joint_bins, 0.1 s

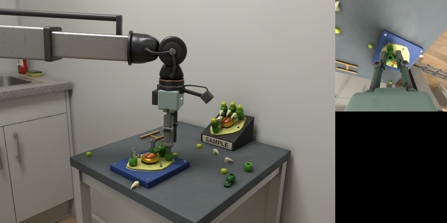R joints 49 87 164 161 0 -88 14, 566 -588 86, -1 0 -100, -89 -46 1, 24. Torso joints 709. Base. Camera 0 -1083 366, 72 64 -27, 67 -74 1

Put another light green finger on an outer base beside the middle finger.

128 127 128 128 128 129 128 36 128 128 128 128
